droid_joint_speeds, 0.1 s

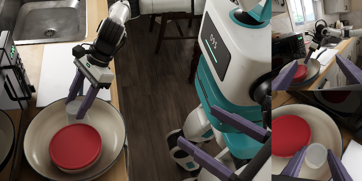R joints 80 15 -69 98 -123 86 47, 549 39 989, 49 27 -83, 48 -88 0, 56. L joints -6 35 76 141 -49 92 -13, 261 265 1164, 59 -79 -15, -80 -60 1, 103. Torso joints 332. Camera 442 573 1641, -9 -66 -74, -99 13 1

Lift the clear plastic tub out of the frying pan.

[0.00, 0.00, 0.00, 0.00, 0.00, 0.00, 0.00, 0.60, 0.00, 0.00, 0.00, 0.00, 0.00, 0.00, 0.00, 0.22, 0.000]
